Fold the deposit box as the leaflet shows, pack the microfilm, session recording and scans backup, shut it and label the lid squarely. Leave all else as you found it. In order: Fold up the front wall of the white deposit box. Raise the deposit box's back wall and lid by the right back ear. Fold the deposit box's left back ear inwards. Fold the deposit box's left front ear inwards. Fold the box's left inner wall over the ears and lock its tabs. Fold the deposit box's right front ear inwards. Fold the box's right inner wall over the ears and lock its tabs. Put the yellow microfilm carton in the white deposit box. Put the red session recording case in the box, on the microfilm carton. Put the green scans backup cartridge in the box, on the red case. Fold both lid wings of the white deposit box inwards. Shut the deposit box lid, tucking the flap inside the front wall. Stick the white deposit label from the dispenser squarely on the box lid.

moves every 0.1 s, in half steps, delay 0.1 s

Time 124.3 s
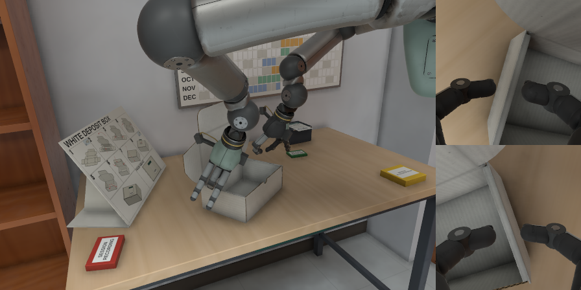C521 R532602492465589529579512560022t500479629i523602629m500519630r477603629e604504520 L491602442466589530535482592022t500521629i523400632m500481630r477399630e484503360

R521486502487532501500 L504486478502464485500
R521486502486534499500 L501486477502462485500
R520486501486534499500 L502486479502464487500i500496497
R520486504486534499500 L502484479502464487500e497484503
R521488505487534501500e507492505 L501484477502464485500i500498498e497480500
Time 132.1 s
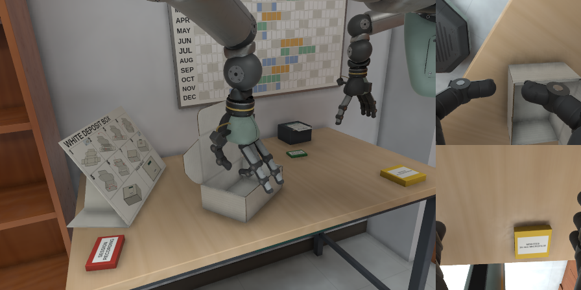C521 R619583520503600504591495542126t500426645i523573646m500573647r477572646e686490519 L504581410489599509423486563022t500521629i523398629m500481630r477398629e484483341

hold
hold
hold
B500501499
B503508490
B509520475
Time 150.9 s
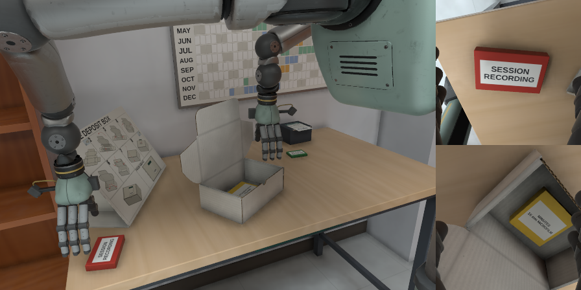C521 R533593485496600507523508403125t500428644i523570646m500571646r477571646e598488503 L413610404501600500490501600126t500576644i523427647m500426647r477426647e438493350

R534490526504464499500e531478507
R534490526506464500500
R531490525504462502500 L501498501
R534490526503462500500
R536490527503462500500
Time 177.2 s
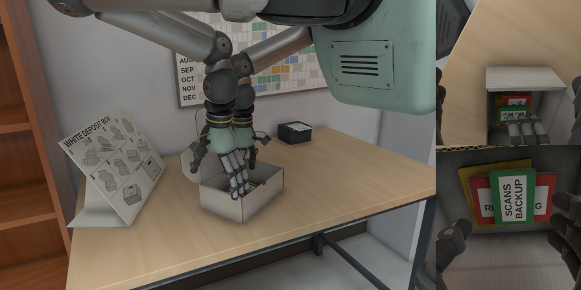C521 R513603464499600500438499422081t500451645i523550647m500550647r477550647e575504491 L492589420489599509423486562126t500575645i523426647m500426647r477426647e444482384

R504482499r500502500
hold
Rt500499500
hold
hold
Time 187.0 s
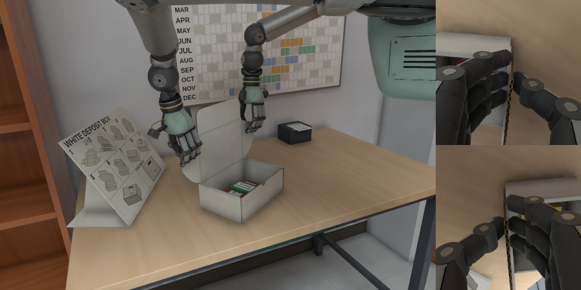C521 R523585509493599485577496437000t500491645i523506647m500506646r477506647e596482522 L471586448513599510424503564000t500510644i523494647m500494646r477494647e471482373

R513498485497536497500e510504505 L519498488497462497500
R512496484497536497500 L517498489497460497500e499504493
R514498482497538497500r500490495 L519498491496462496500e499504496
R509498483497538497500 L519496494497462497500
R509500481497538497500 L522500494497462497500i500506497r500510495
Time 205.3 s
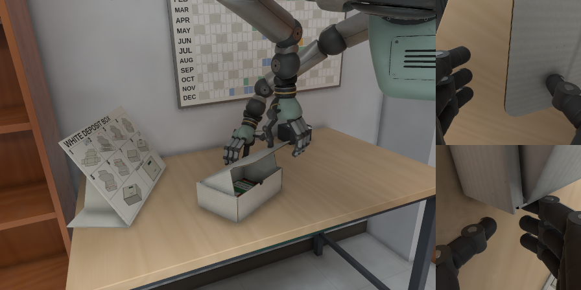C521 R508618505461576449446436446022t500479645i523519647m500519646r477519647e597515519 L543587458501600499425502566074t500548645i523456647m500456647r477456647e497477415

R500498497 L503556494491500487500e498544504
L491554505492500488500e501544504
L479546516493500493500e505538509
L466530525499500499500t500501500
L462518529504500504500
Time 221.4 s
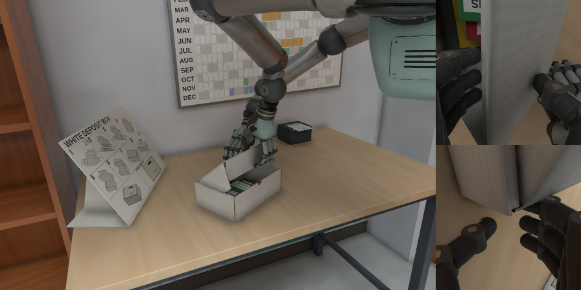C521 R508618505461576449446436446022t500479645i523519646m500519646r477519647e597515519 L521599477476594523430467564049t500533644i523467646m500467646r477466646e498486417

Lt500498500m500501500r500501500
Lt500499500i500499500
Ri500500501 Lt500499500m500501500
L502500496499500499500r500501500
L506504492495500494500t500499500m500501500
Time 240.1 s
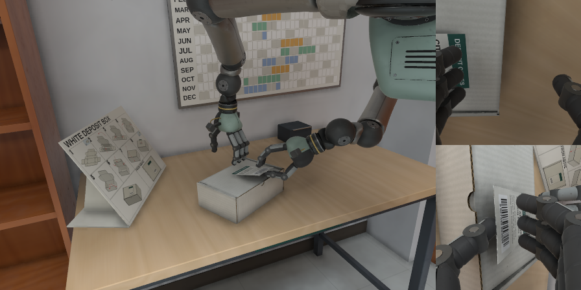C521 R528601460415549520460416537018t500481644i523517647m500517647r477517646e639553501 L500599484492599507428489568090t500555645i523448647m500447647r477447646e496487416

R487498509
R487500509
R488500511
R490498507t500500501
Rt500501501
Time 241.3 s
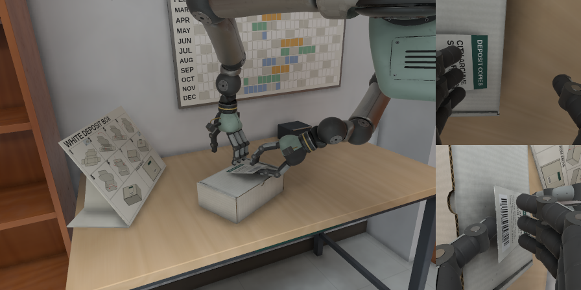C521 R524601464415549520460416537017t500482645i523517647m500517647r477517646e637551504 L500599484492599507428489568090t500555645i523448647m500447647r477447646e496487416

hold
hold
hold
L494510503499500499500
L488520511497500497500
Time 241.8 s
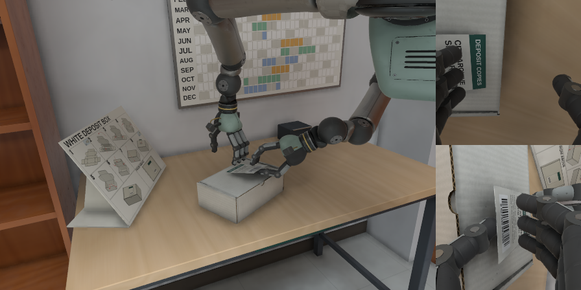C521 R525601464415549520460416537017t500482645i523517647m500517647r477517646e637551504 L500599484492599507428489568090t500555645i523448647m500447647r477447646e496487416

L485526516497500497500
Rt500499500 L485524516497500497500
L491520508e517534509
L497516500e506532500
L497516494e504522502
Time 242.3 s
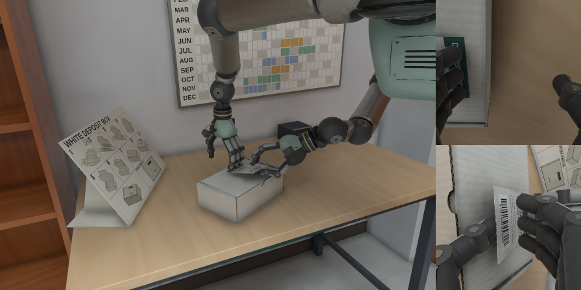C521 R525601464415549520460416537018t500481645i523517647m500517647r477517646e637551504 L497606488495600504427493568090t500555645i523448647m500447647r477447646e501495420

L500516494
Rt500500501 L500514497
L500510497
L500496497
R499500499500500497500t500501500 L503484494r500500501
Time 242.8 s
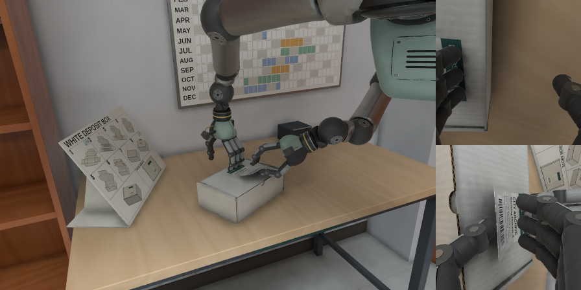C521 R525601463415549520460416537018t500481645i523517647m500517647r477517646e637551504 L497607488496600503427495568090t500555645i523447646m500447646r477447646e502497420

L509484486501500499500
R500498497499500499500 L516494479499500496500
L515506484
L507512493499500499500
L502516496
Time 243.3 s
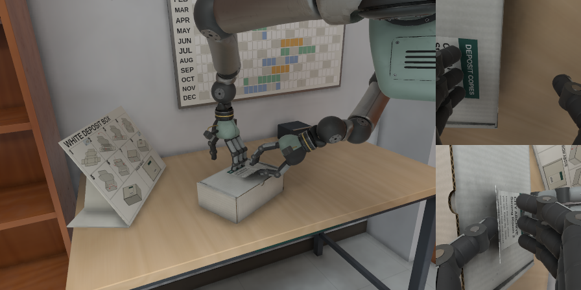C521 R524601464416551520459417538018t500481645i523517647m500517647r477517646e636551504 L499606485497600503427496569090t500555645i523447646m500447647r477447647e500495418

L500516497
L500514497
L502510496
R499500499t500501499 L502496496
R497500500499500499500 L503484494
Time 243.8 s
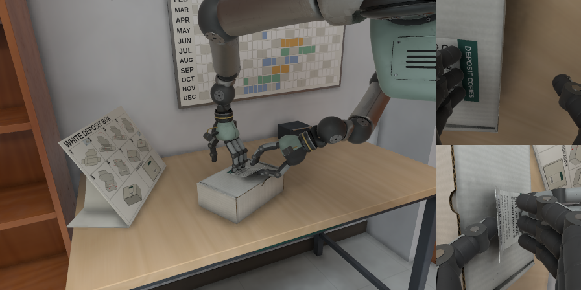C521 R525602464416551520459417538018t500481645i523517647m500517647r477517646e636551504 L500607485499600501427498568090t500555645i523447646m500447646r477447647e501497419

L510482488500500500500r500500499
R500498497499500499500 L518492481497500497500
Rt500499500 L515506484
L506514492r500499500
L500518497
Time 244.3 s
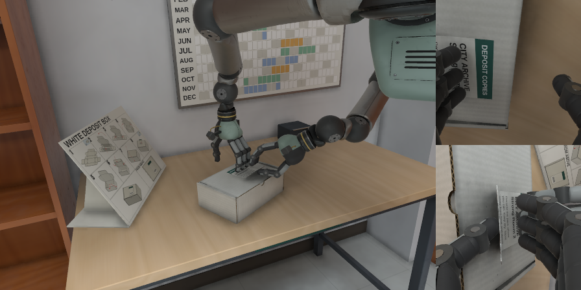C521 R524602464417552519458418538017t500482644i523517647m500517647r477517646e636550505 L502606483500600500427499569090t500555645i523447646m500447647r477448646e499496418

L499518499
L500514497
R500498497499500499500
R502498496495500494500t500501500
R500500497489500488500
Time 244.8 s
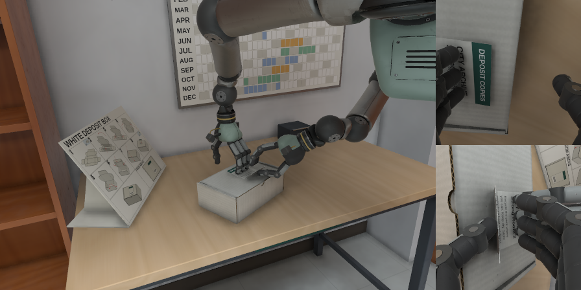C521 R524602464417553519457419539019t500480645i523517647m500517647r477517646e636550505 L502608483501600499427501568091t500555645i523446646m500446646r477446646e501497419

R500500497486500485500t500502500 Li500502501m500502501r500501501
R500500497485500484500
R500500497485500484500
R500500497486500485500e493476520 Li500502501m500502501
R502500493486500485500
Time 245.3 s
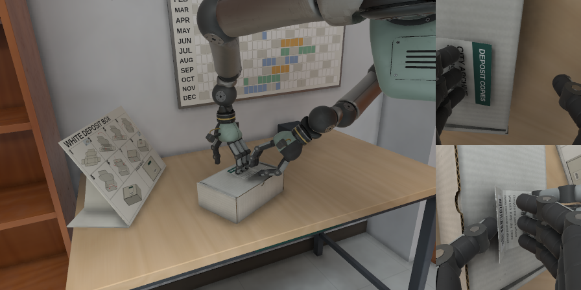C521 R524603464425565511447431549018t500481645i523517647m500517647r477517646e637545510 L502608483501600499427502568091t500555645i523446646m500446646r477447647e501498419

R506500492488500487500t500501499
R508500488488500487500 Lm500503501
R512500486488500487500 Li500503501
R512498484489498488500
R513498485489498488500
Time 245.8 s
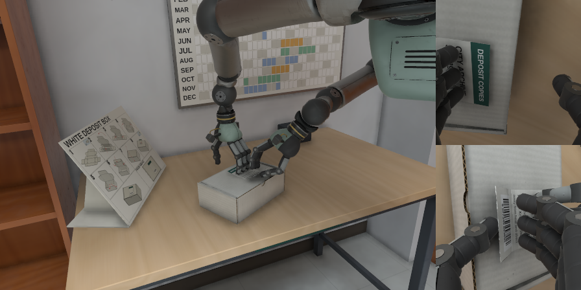C521 R526604463433574504440443556017t500482645i523517647m500517647r477517646e635542512 L502608483502600498427502568092t500555645i523445646m500445647r477445647e501498419

Li500505501m500505501r500503500
R503500497497500497500t500499500 Li500506501m500506500r500503500
Lr500503500
Li500506501r500503500
Lm500506501
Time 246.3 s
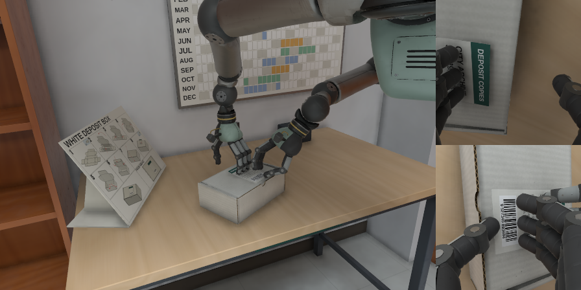C521 R527604461437577500437448558017t500482644i523517647m500517647r477517646e634541513 L503608482501600498427502568091t500555645i523445646m500446646r477446646e501498419

R499500499 Li500507501m500505501
R497500500
R497502500 Lr500503501
Lm500505501
Li500508502
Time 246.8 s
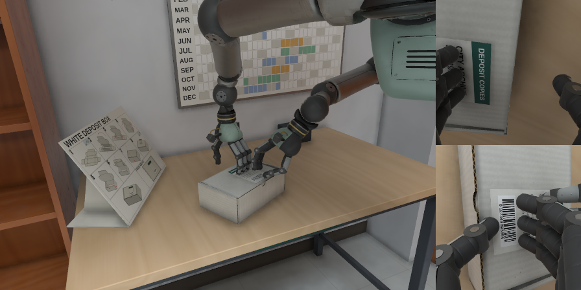C521 R527604461437577500437448558017t500482644i523517647m500517647r477517646e634541513 L503608482501600498427502568091t500555645i523445646m500447646r477447647e501498419

hold
Li500508501r500504500
R513490496t500496500i500504499m500504500r500504500 L496504498i500509501m500505501
R534472493t500492500i500508499m500508500r500507500 L496492498
R555462507t500490500i500510500m500511500r500510500e543464520 L499482496505500506500r500501500
R571458536t500488500i500512500m500512500r500511500 L506478492508502509500i500503500m500501500r500498500
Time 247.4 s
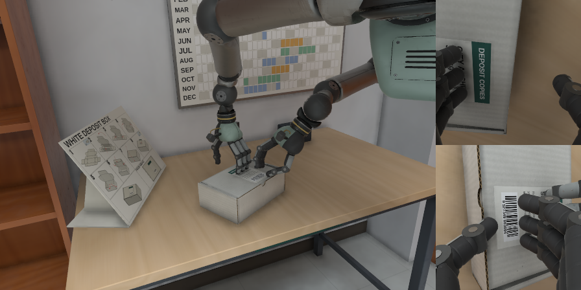C521 R530602461437577500437448558023t500479645i523520646m500520647r477520646e637540513 L502607483501600499427501568088t500555645i523450647m500449647r477450647e500497419

R575460556t500488500i500512500m500512500r500512500 L513480488512500510500i500496499m500497499
R578462567t500488500i500512500m500511500r500512500 L516482488512500510500i500494499m500496499r500498500
R570466571 L516490485508500509500
R563470581 L519502480r500499500
R556474585 L518516481i500498500
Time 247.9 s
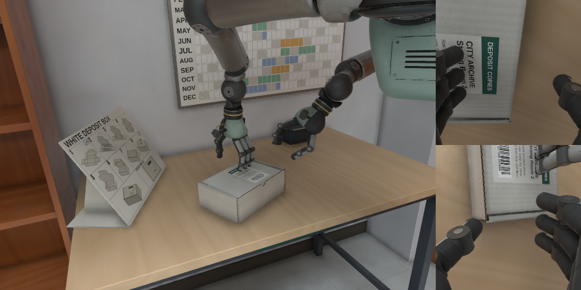C521 R550591476437577500437448558055t500463645i523536646m500536647r477536646e660520519 L505603481493599507428490568089t500555645i523449647m500448647r477448647e495492414

R553476587 L506526489
R540482567 L500524494
R518490532
L503502492
R497500497 L509482486
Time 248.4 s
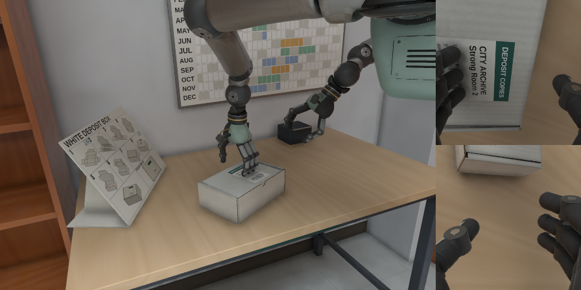C521 R561586494437577500437448558059t500461645i523538646m500537647r477538646e675502517 L507606478493600506428490568090t500555645i523447646m500447646r477448646e494495413

L516476482r500499500
L521486478
L519510480
L509526489e507516507
L502526496e508510506
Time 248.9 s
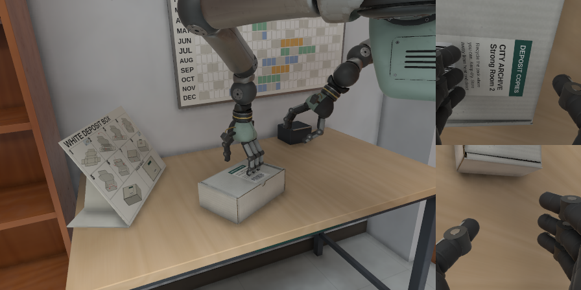C521 R561586494437577500437448558059t500461645i523538646m500537647r477538646e675502517 L511605475492599507428490568090t500555645i523447647m500447646r477447647e492493411

Le505508506
L503500494
L510480488
L516474482
L521488478
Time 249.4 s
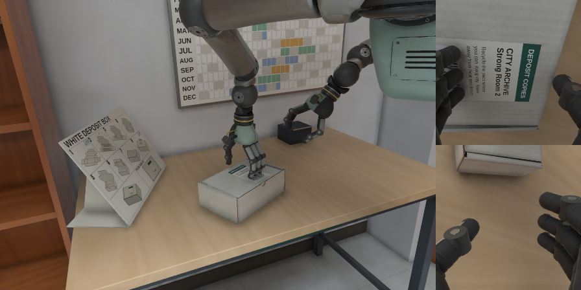C521 R561587495437577500437448558059t500461645i523538646m500537647r477538646e675502517 L512605473493600506428491568090t500555645i523447647m500447646r477447646e492493411

L519510480
L509526489
L502526496
L499514499
L500500497r500501500
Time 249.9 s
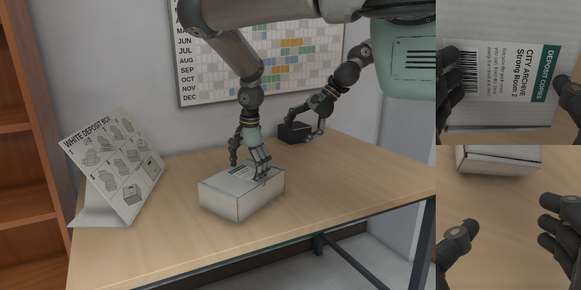C521 R561586494437577500437448558059t500461645i523538646m500537647r477538646e675502517 L516607470493600507428490568090t500555645i523446646m500447646r477446646e492494411

L500476497
L499452499
L499440496
L498434486e491452487
Re496500501 L491424473
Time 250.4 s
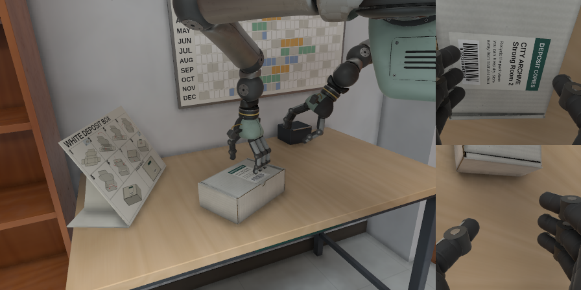C521 R561586494437577500437448558059t500461645i523538646m500537647r477538646e675502517 L515599470493599507428490568090t500555645i523447647m500447646r477447646e490489409

L485416465
L483418464
L489440470
L494466484
hold
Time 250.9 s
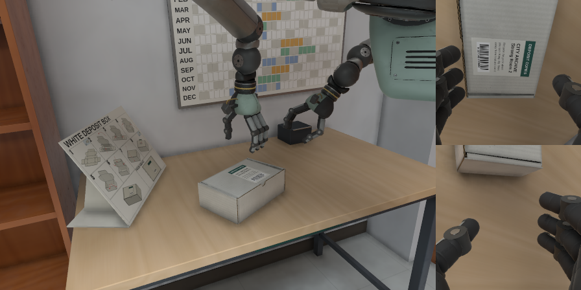C521 R561586494437577500437448558059t500461645i523538646m500537647r477538646e675502517 L512579463492599508428489568090t500555645i523447647m500447646r477447646e485474400

L501500499
hold
hold
hold
R500496494
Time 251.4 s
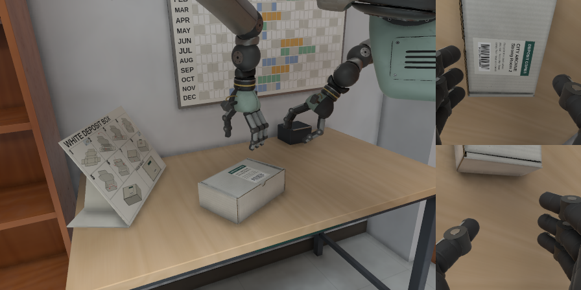C521 R561586494437577500437448558059t500461645i523538646m500537647r477538646e675502517 L512578463492599507428490568090t500555645i523447647m500447646r477447646e485474400

hold
R502498496
hold
hold
hold
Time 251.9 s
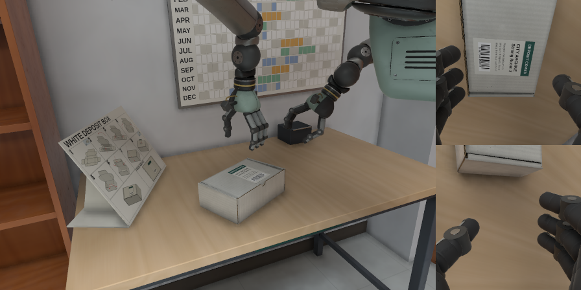C521 R561586494437577500437448558059t500461645i523538646m500537647r477538646e675502517 L512578463492599507428490568090t500555645i523447647m500447646r477447646e485474400

hold
hold
hold
hold
hold
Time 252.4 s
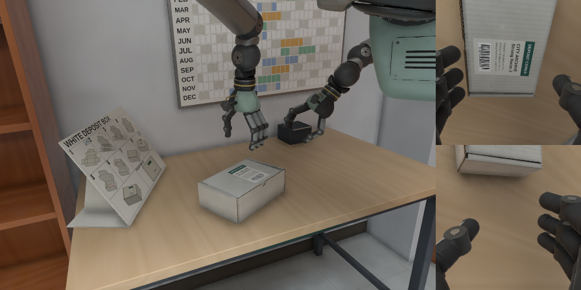C521 R561586494437577500437448558059t500461645i523538646m500537647r477538646e675502517 L512578463492599507428490568090t500555645i523447647m500447646r477447646e485474400

done
